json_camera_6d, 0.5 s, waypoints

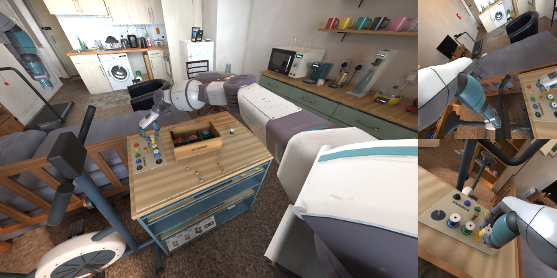R -345 -9 853, -1 76 65, -91 27 -32, 18, tips 22 39 153, 34 77 155, 9 78 154. L -490 -178 412, 0 76 65, 73 44 -52, 119, tips 22 14 152, 30 -130 154, 6 -130 154. Camera 620, 0 -77 -64
{"right": {"position": [-0.345, -0.009, 0.853], "rotation": [0.419, 0.593, -0.688, -0.908, 0.268, -0.322], "gripper": 0.018, "thumb": [0.022, 0.039, 0.153], "index": [0.034, 0.077, 0.155], "middle": [0.009, 0.078, 0.154]}, "left": {"position": [-0.490, -0.178, 0.412], "rotation": [0.682, -0.471, 0.559, 0.731, 0.442, -0.519], "gripper": 0.119, "thumb": [0.022, 0.014, 0.152], "index": [0.030, -0.130, 0.154], "middle": [0.006, -0.130, 0.154]}}

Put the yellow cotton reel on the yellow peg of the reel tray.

{"right": {"position": [-0.346, 0.001, 0.861], "rotation": [0.419, 0.593, -0.688, -0.908, 0.268, -0.322], "gripper": 0.004, "thumb": [0.023, 0.048, 0.151], "index": [0.033, 0.072, 0.153], "middle": [0.009, 0.074, 0.153]}, "left": {"position": [-0.490, -0.178, 0.412], "rotation": [0.682, -0.471, 0.559, 0.731, 0.442, -0.519], "gripper": 0.119, "thumb": [0.022, 0.014, 0.152], "index": [0.030, -0.130, 0.154], "middle": [0.006, -0.130, 0.154]}}
